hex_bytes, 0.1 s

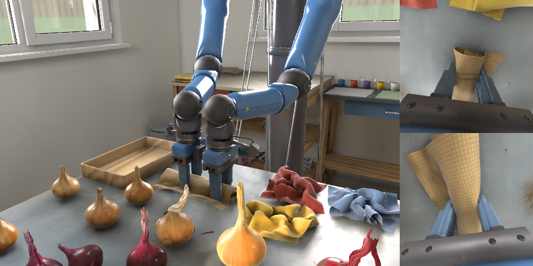R -40 434 891, 0 100 0, 61 0 79, 41. L 42 434 826, 0 100 0, -60 0 -80, 38. Base. Camera 452, -1 31 95, 100 3 0

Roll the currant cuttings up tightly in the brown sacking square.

8007FF8007F58037FC96A800800800800800800A1F800800800
